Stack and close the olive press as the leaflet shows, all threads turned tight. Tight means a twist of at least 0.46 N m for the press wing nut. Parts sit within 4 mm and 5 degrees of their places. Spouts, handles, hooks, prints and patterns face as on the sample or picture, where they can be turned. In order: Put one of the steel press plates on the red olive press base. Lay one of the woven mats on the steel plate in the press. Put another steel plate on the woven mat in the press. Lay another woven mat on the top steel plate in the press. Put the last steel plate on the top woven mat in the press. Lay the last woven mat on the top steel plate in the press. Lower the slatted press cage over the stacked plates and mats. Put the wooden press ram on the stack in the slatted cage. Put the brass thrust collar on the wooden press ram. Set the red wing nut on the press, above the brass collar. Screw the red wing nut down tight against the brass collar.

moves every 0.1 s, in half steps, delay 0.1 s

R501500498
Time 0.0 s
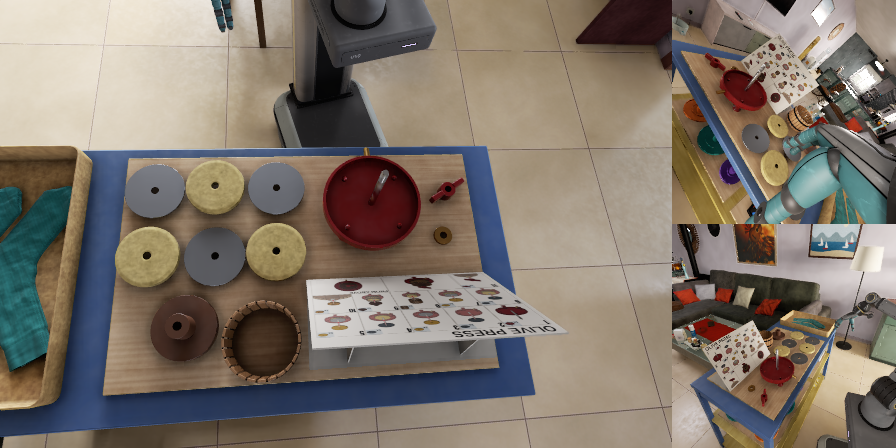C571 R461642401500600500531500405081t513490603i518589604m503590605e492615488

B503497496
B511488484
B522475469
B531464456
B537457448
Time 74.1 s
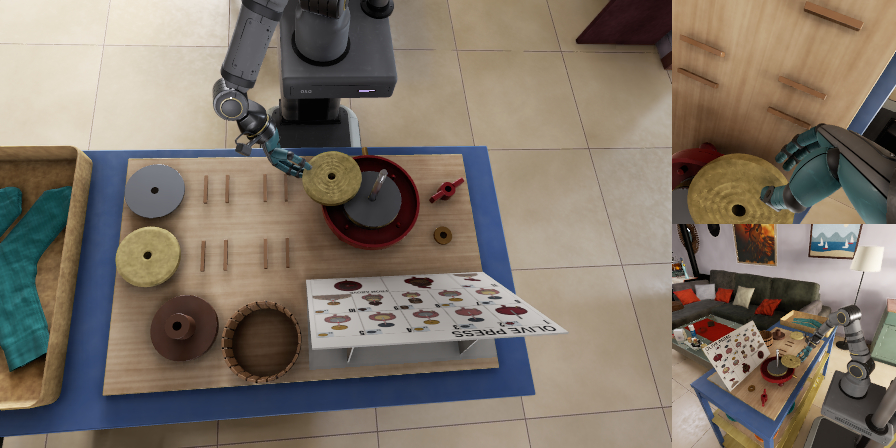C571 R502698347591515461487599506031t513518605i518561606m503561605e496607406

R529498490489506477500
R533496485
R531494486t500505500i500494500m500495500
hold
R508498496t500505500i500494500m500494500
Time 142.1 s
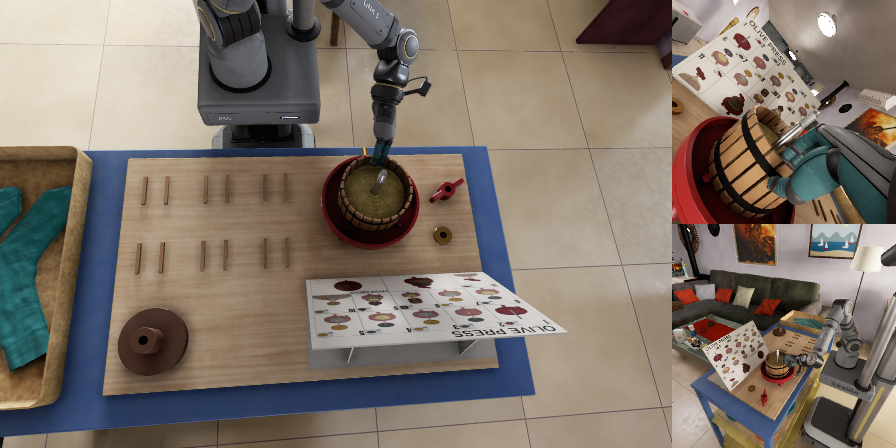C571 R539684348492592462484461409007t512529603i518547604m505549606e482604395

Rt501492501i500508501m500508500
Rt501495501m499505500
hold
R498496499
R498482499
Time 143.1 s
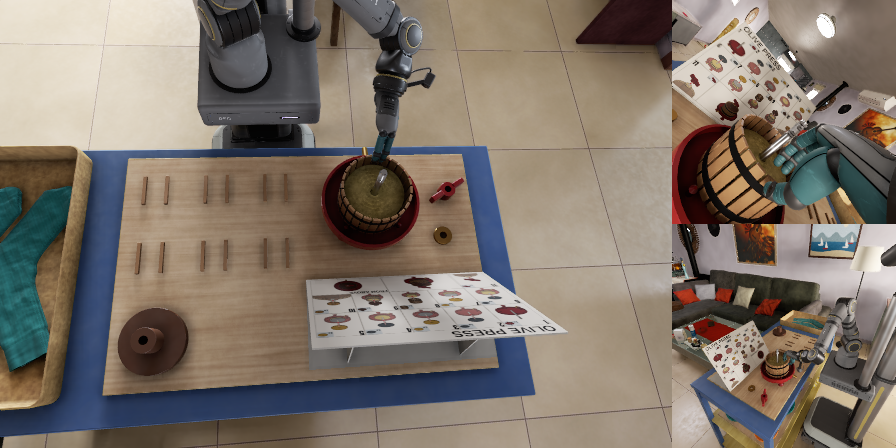C571 R539676349492592462484461409020t513523604i518555605m504556605e478601399

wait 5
R498500499
hold
hold
R478490509503502499500t500494500i500506500m500506500
R453482517504504495500t500489500i500512500m500511500
R417472512504508489500t500484500i500516500m500516500
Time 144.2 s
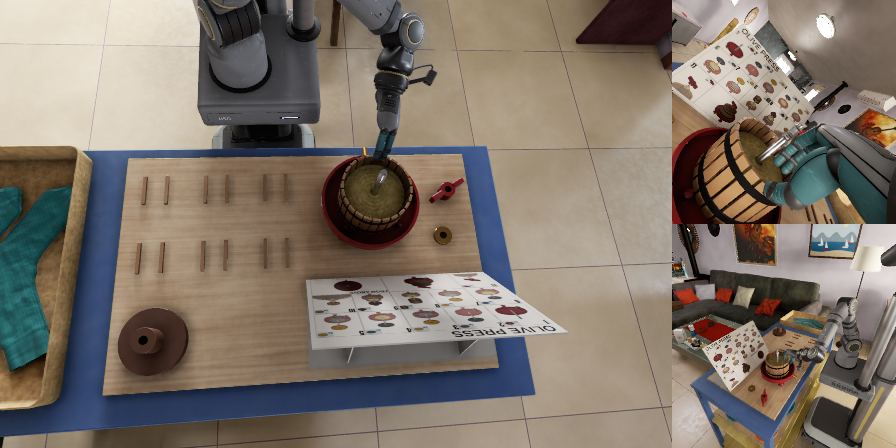C571 R538675349492592463483462409026t513520604i518558605m504559605e476600402

R393474497506510485500t500483500i500517500m500517500
R381484465504512482500
R383498436504512482500
R391508415504512482500
R395514404504512484500
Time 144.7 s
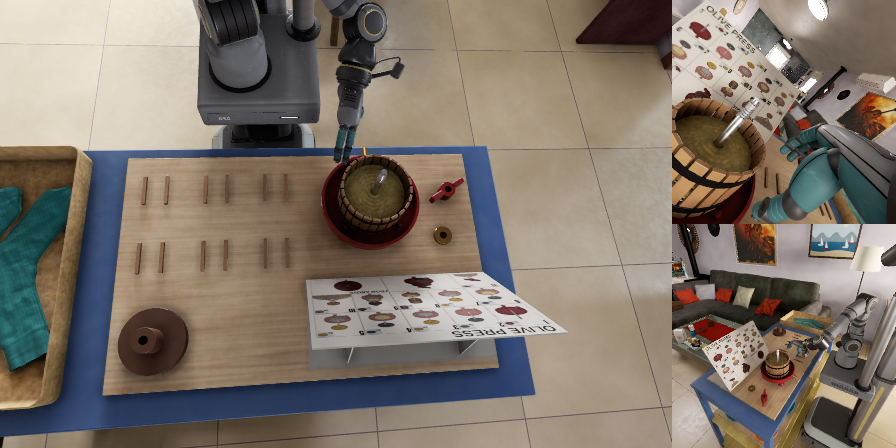C571 R517671344500594466473467410063t513502604i518577605m504577605e463597421

R397516403504512484500
R396516400504512484500
R395516402504512484500
R395516402502510484500
R397518403502510484500
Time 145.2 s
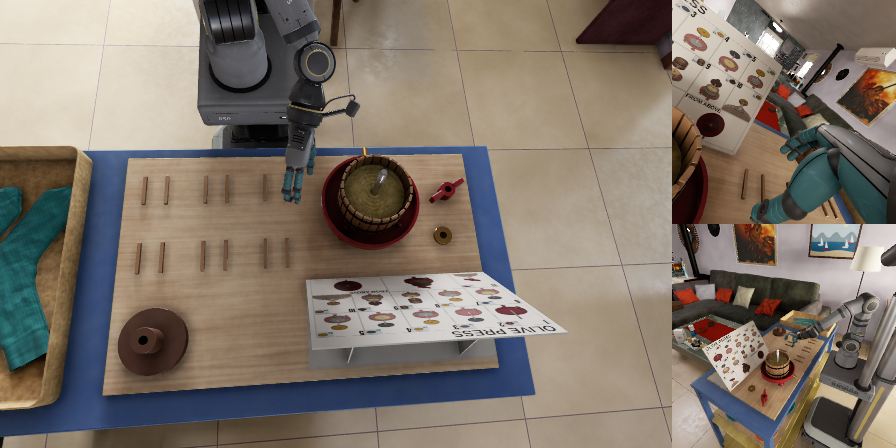C571 R498674326507595468463473411064t512501604i518577605m504578605e463597420

R397518403502510484500
R397516403502512484500
R397516403502512484500
R397516403502512484500
R397516403504510484500
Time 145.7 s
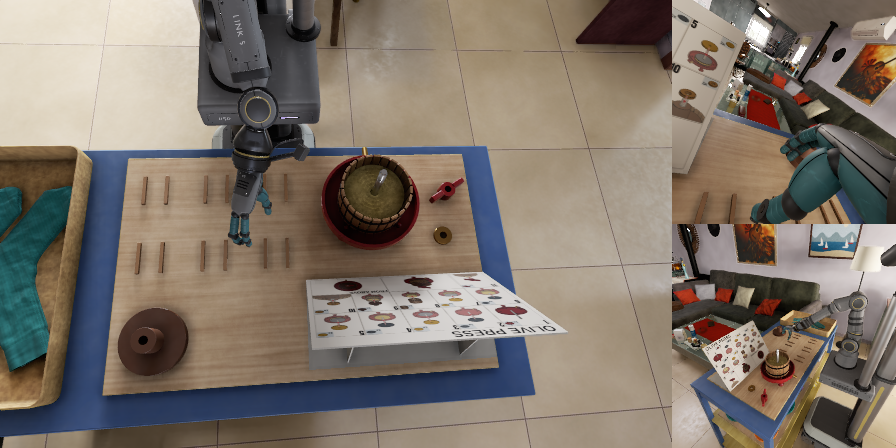C571 R478678306516594469453480414064t512501604i518577605m504578605e463597407

R397516403504510484500
R398516401502512484500
R398516401502512484500
R398516401501512485500
R398514401502510484500
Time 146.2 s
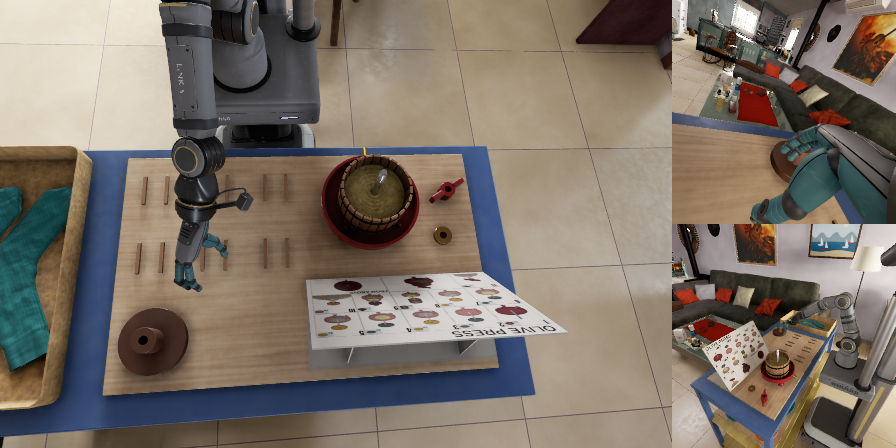C571 R457682285525592470445488417064t512501604i518577605m504578605e457602389

R397514403502510484500
R399514403502510484500e394586435
R404514407502510484500
R418512421501510485500
R435510438500508489500
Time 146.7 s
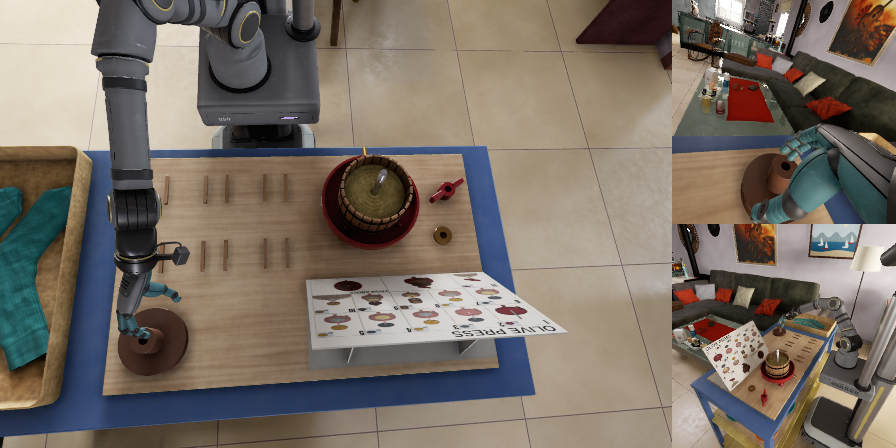C571 R435686263533590470437497422064t512501604i518577605m504578605e433621372

R463506463500504494500
R481502482
hold
hold
hold
